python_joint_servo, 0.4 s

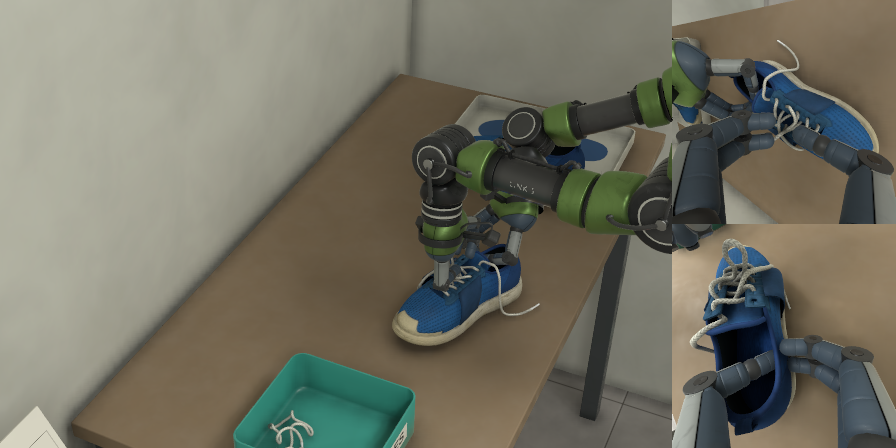R joints -11 9 57 56 -81 12, 487 16 55, 37 55 -75, 82 -57 -1, 1, tips 0 -11 127, 12 5 128, -12 9 132. L joints -9 7 81 -9 -93 -84, 481 106 119, -8 -50 -86, 0 86 -50, 17, tips 0 17 129, 12 -16 131, -12 -17 130. Torso joints 822. Base. Camera 23 1438 1213, 37 -72 -59, -89 -45 -1
right.servo_j([-0.189, 0.151, 0.988, 0.976, -1.418, 0.217])
right.gripper.move(0.001)
right.move_thumb(0.000, -0.011, 0.127)
right.move_index(0.012, 0.005, 0.128)
right.move_middle(-0.012, 0.009, 0.132)
left.servo_j([-0.153, 0.116, 1.422, -0.161, -1.624, -1.462])
left.gripper.move(0.017)
left.move_thumb(0.000, 0.017, 0.129)
left.move_index(0.012, -0.016, 0.131)
left.move_middle(-0.012, -0.017, 0.130)
torso.move(0.822)
base.move(0.000, 0.000, 0.000)

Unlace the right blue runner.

right.servo_j([-0.187, 0.143, 0.975, 0.973, -1.404, 0.177])
right.gripper.move(0.000)
right.move_thumb(0.000, 0.004, 0.118)
right.move_index(0.012, -0.005, 0.122)
right.move_middle(-0.012, -0.006, 0.122)
left.servo_j([-0.145, 0.085, 1.399, -0.111, -1.652, -1.205])
left.gripper.move(0.010)
left.move_thumb(0.000, 0.015, 0.129)
left.move_index(0.012, -0.014, 0.131)
left.move_middle(-0.012, -0.014, 0.130)
